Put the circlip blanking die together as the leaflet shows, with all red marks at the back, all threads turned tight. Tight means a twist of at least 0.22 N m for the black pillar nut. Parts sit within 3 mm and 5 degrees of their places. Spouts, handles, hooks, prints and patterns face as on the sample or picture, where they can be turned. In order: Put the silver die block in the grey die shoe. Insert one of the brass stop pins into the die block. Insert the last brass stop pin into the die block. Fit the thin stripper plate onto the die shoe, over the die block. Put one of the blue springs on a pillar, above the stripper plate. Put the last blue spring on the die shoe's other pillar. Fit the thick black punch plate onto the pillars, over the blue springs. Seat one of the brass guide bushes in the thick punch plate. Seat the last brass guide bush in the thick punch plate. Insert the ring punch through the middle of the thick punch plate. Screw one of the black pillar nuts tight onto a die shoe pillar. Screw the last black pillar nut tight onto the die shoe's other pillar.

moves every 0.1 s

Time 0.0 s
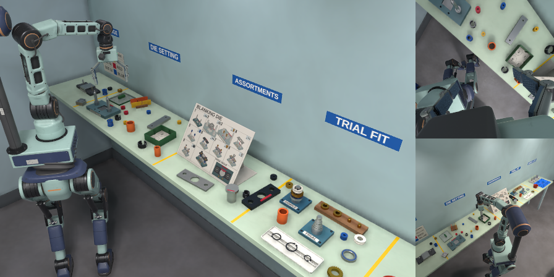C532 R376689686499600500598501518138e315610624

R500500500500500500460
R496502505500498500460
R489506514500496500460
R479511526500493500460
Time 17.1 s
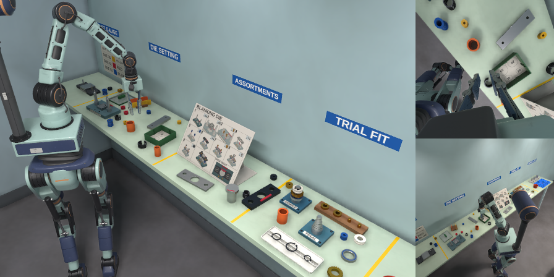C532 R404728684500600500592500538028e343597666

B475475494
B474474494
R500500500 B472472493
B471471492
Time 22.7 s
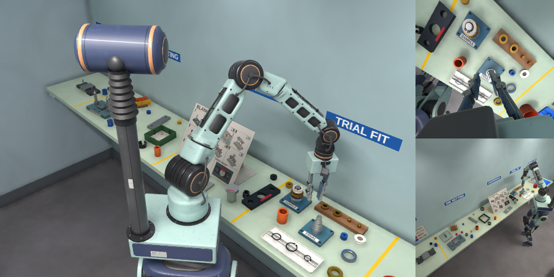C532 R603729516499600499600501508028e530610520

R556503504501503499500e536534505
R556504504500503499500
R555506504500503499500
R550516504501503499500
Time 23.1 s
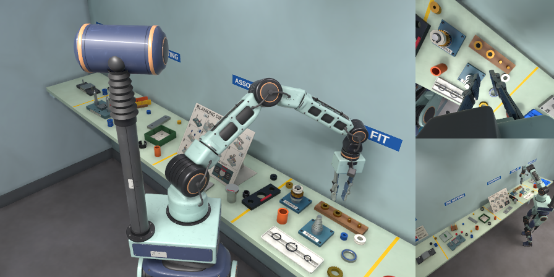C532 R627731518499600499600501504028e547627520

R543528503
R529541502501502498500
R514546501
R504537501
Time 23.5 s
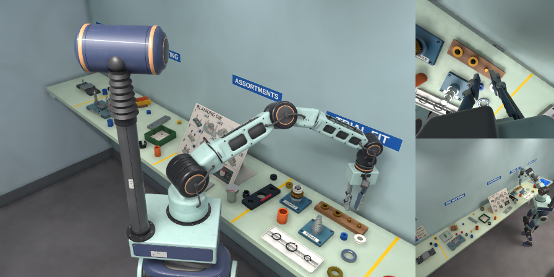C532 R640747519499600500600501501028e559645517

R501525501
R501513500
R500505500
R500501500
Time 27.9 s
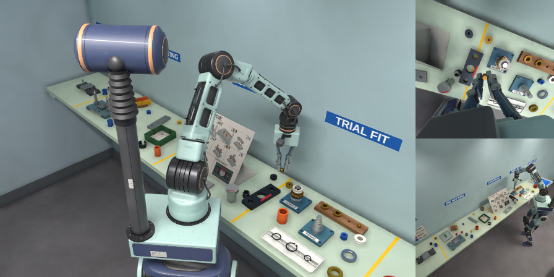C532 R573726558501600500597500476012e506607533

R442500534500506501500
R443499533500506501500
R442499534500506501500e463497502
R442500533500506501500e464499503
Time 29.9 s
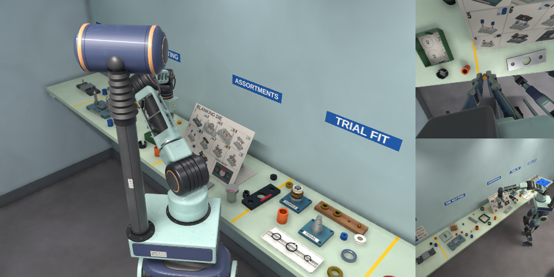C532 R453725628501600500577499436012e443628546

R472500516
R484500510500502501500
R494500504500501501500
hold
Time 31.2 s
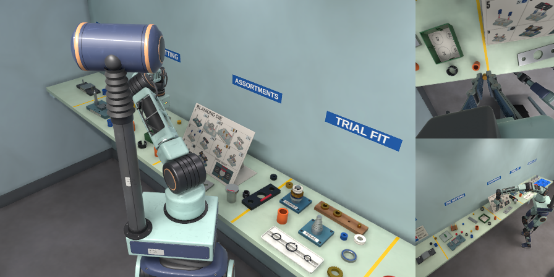C532 R442725636500600500575500434012e439633551

B512515500
B514517500
B517520500
B519522500
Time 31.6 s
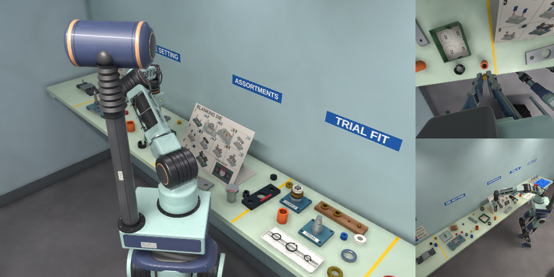C532 R435725643500600500575500434012e433633557

B521525500
B522526500
B524528500
B525530500
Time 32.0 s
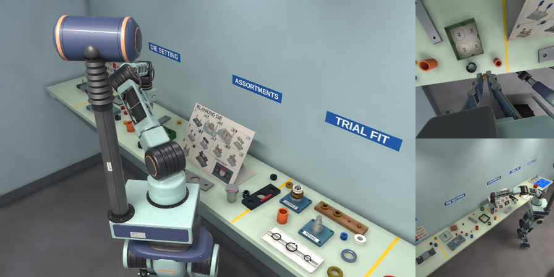C532 R426725653500600500575500434012e423633568

B526532500
B528534500
B529535500
B530536500
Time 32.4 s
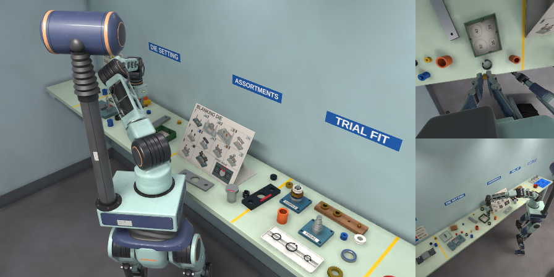C532 R411726668500600500575500434012e409633581

B531537500
B532538500
B533540500
B533539500
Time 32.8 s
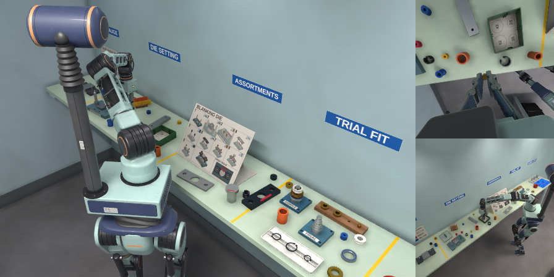C532 R395726684500600500575500434012e394633597

B533539500
B534540500
B533540501
B533540501
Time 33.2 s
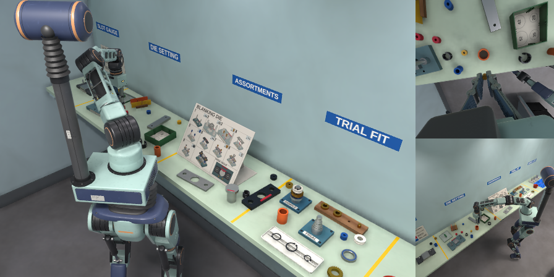C532 R382726698500600500575500434012e378633613

B533540500
B533539500
B532538500
B531537500
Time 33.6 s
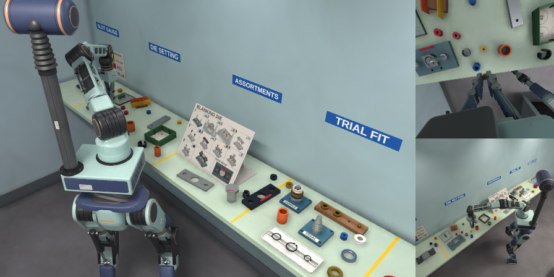C532 R364725715500600500575500434012e363633629

B530537500
B529535500
B528533500
B527532500
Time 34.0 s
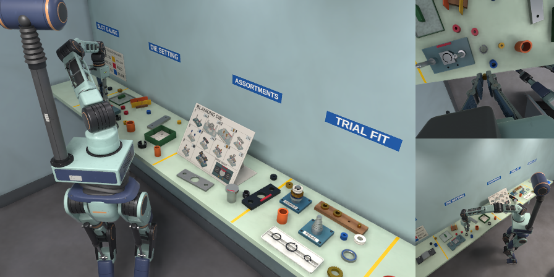C532 R351725729500600500575500434012e349633643

B525530500
B523528500
B521525500
B520524500
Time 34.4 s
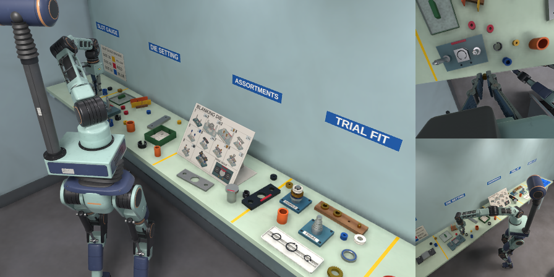C532 R341725739500600500575500434012e338633654

B518522500
B516519500
B514516500
B512514500
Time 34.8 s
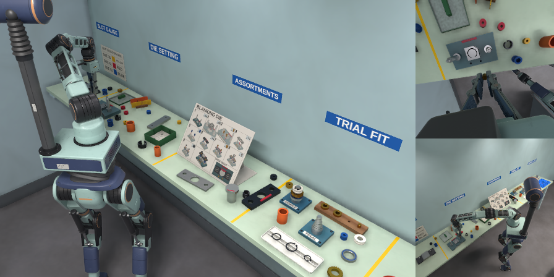C532 R333726747500600500575500434012e330633662

B509511500
B507509500
B505506500
hold
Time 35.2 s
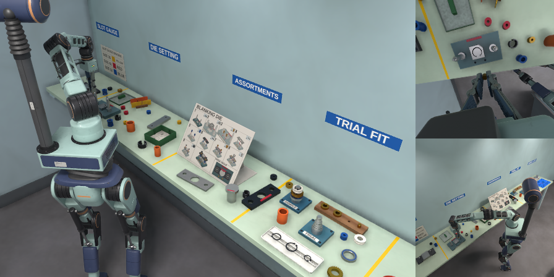C532 R329726750500600500575500434012e326633666

hold
hold
hold
hold
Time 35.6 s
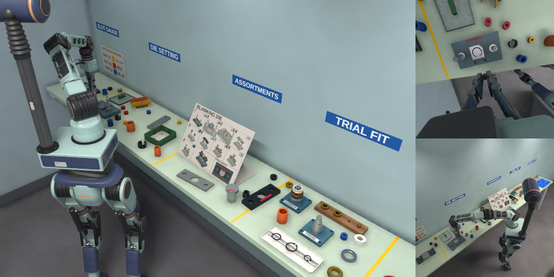C532 R330726750500600500575500434012e326633666

R503509501500501500500
R506520502
R506534502500501500500
R505542502501501500500
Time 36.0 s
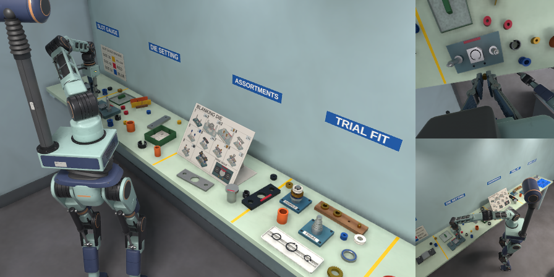C532 R332736751500600500574500433012e327637668

R503545501501501500500
R501543500
R500532500
R500521500
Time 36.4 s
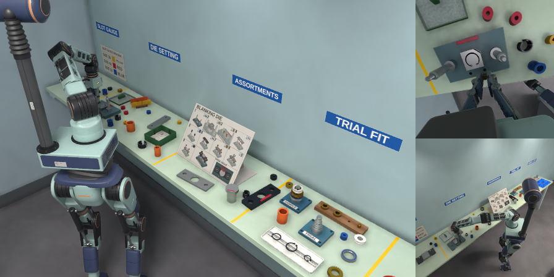C532 R332752751500600500574500433012e326645672

R500510500
R500504500
hold
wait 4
R502504502
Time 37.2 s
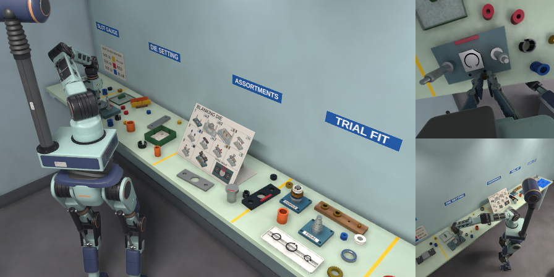C532 R332754751500600500574500433012e326646672

R505509504
R504511503
R501510501e498508502
R500509500
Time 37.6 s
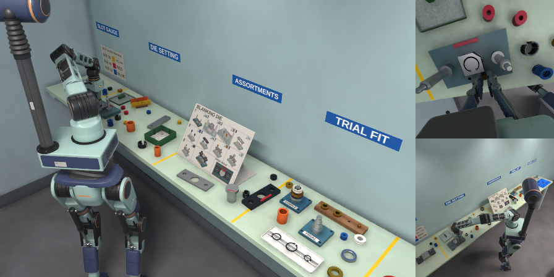C532 R334757752500600500574500433012e327649674

R500512500
R500512500
R500510500
R500507500
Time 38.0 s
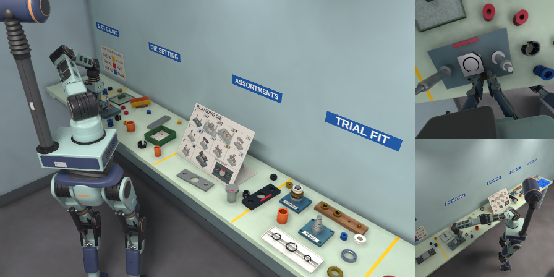C532 R334758752500600501574501433012e327650674

R500504500
hold
R500503500
hold
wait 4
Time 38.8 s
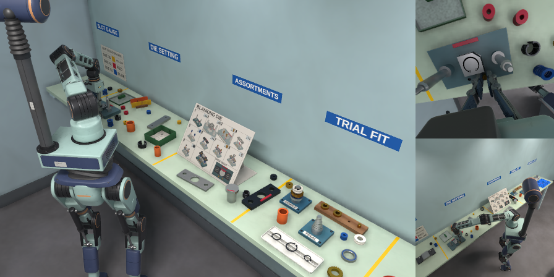C532 R334758752500600500574500433012e327650674

R500503500500500500510
hold
hold
hold
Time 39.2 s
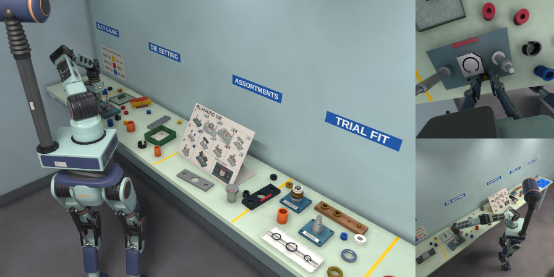C532 R334759752500600500574500433022e327650674

R500497500
R499493500
R499490499
R499490499
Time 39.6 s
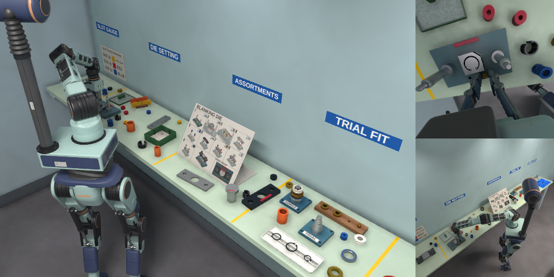C532 R333756752500600501574501433022e327648673

R500493499
hold
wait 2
R499500500500500500478
hold
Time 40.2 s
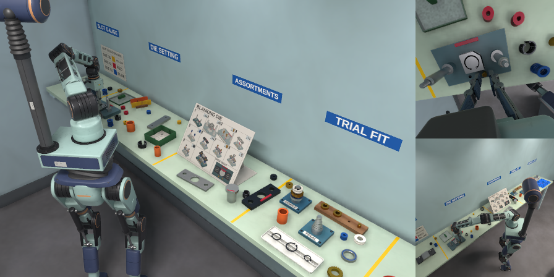C532 R333755752500600500574500433022e326647673

hold
hold
hold
hold
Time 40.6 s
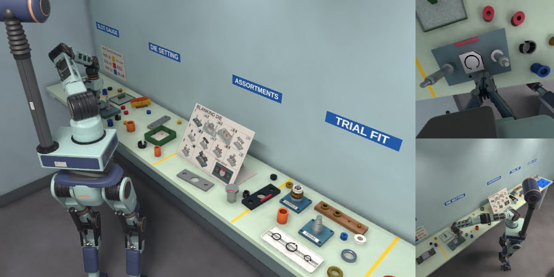C532 R333754752500600501574500433000e326647673

hold
hold
R500504500
R500510500
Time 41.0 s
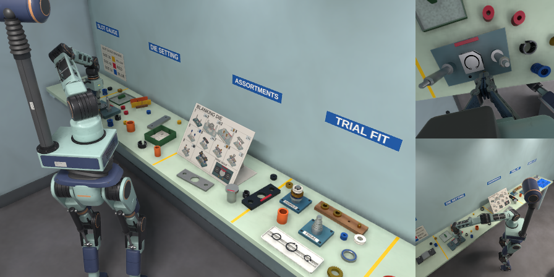C532 R333756752500600500574500433000e326647673

R500514500
R500516500
R500518501
R500518501
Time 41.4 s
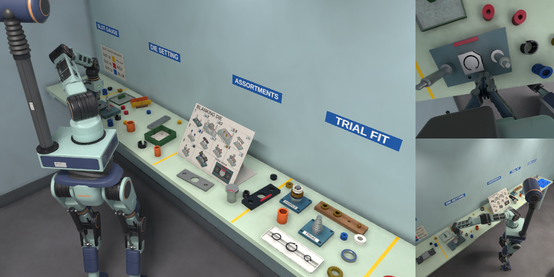C532 R333756752500600501574501433000e327649673

hold
R500518501499500500500
hold
hold
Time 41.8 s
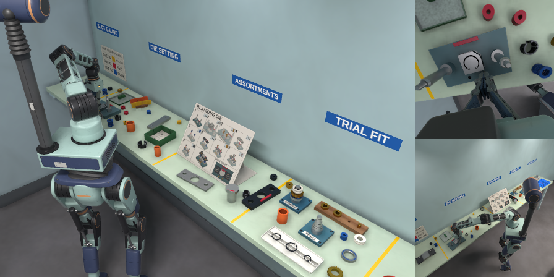C532 R333756752500600500574500433000e327649674

R500510501500500500523
R500501501
R501489501
R501477500
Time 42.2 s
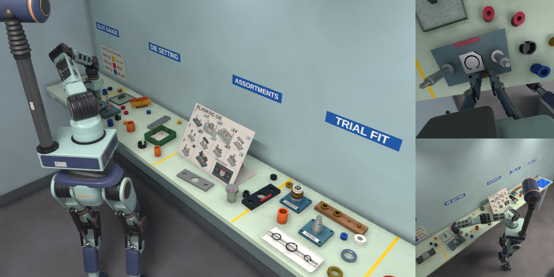C532 R333753752500600500574500433029e327647673

R500463500e499482492
R500457500e500480491
R500457500e502481492
R501460500
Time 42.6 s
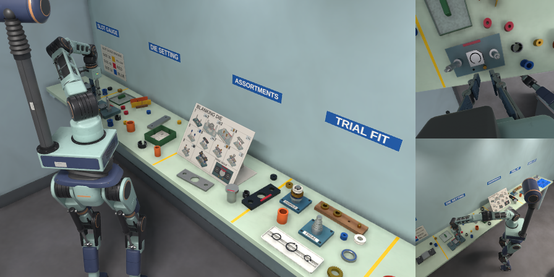C532 R333738752500600501574501433029e327639669

R500470499
R500479500
R500490500
hold
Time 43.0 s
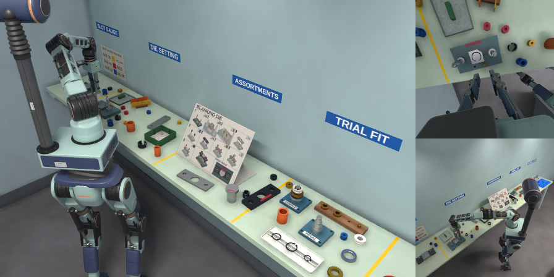C532 R333728752500600501574500433029e328634667

hold
hold
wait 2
B499499500
B497496500
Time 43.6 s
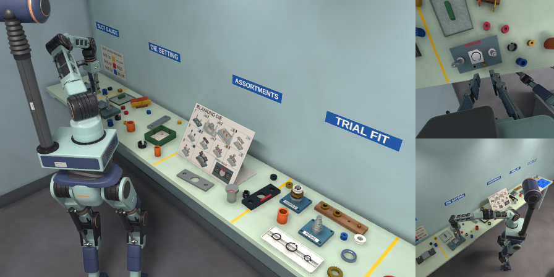C532 R334728752500600500574500433029e328634667

R500500500 B495493500
B492491500
B490489500
B488486500
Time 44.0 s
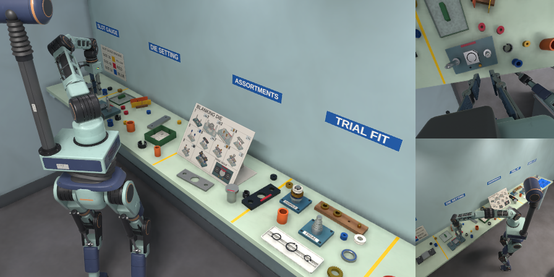C532 R337728748500600500574500433029e331635664

B486483500
B484481499
B483479499
B481477500
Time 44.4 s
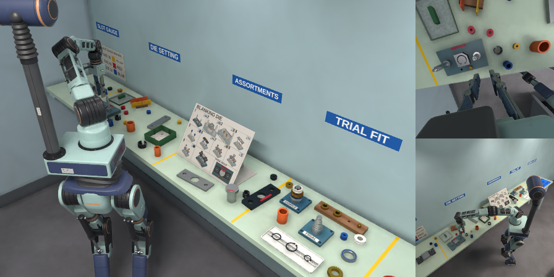C532 R345728740500600500574500432029e339635656

B479475500
B477473500
B476471499
B474469499
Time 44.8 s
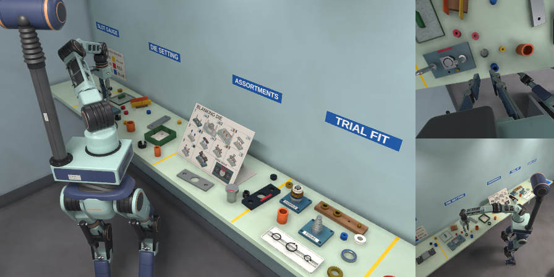C532 R355728730500600500574500432029e349635646

B473467500
B471465500
B470465499
B469464499
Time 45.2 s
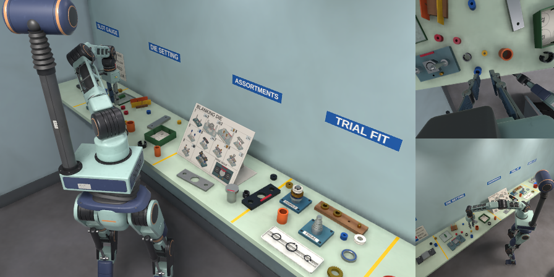C532 R371728715500600500574500432029e363635632

B469463500
B468461500
B468461499
B467460499
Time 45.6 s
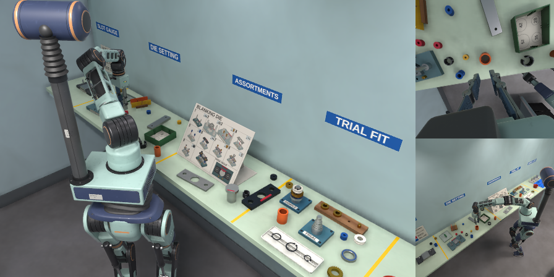C532 R386728699500600500573500432029e378635617

B466460500
B466459500
B466459499
B467460499
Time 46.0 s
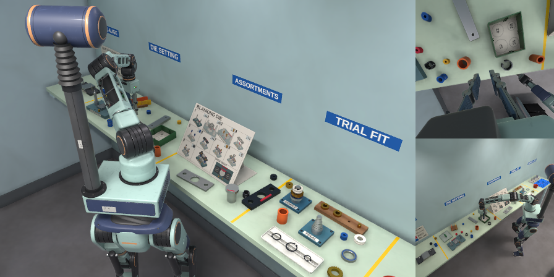C532 R402728683500600500573500432029e394635600

B467461500
B467461500
B467461499
B468462499
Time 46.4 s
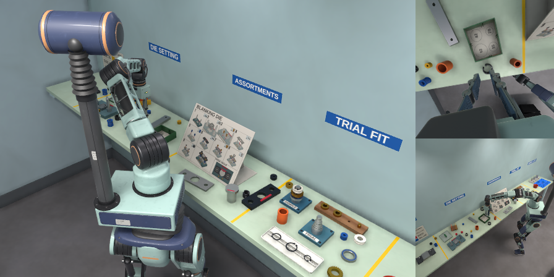C532 R418728667500600500573500432029e410635584

B469463499
B470464500
B471465500
B473467500
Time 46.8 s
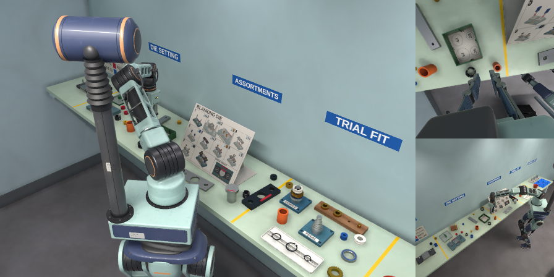C532 R432728652500600501573500432029e424635569

B474469499
B475471499
B476472500
B478474500
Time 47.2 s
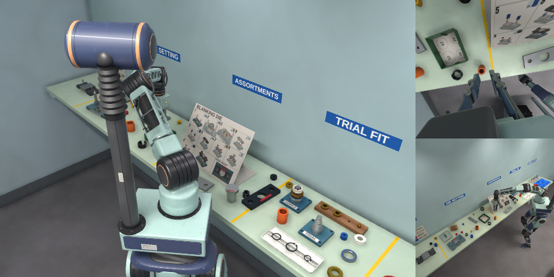C532 R444728640500600501573500432029e436635557

B480475500
B482477499
B483480500
B485483500
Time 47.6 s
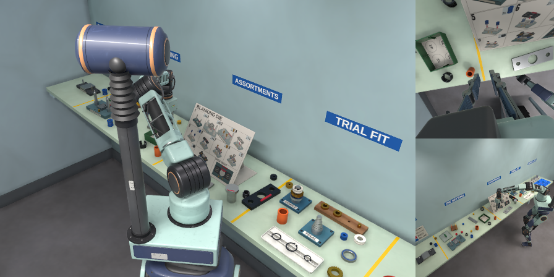C532 R452728632500600500573500432029e445635548

B488486500
B490488499
B492490500
B494492500
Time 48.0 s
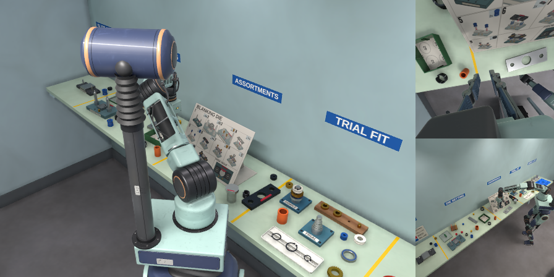C532 R457728627500600500573500432029e450635543

B496495500
hold
hold
hold
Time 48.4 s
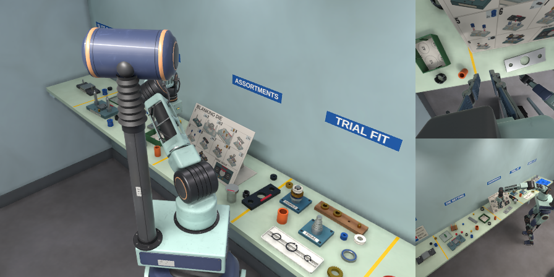C532 R458728626500600500573500432029e451635542

hold
hold
R509500494500503500500
R521500486501508500500
R534500477501513500500
